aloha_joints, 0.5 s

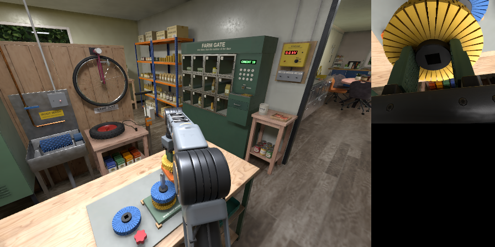R joints 26 18 79 0 83 -27, 484 -206 284, 0 0 -100, -1 100 0, 41. Torso joints 429. Base. Camera 12 109 691, 71 -57 -40, -62 -78 0
[0.453, 0.320, 1.378, 0.003, 1.443, -0.464, 0.44, 0.429, 0.000, 0.000, 0.000]

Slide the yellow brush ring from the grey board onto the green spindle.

[0.321, 0.278, 1.461, 0.003, 1.402, -0.340, 0.32, 0.429, 0.000, 0.000, 0.000]
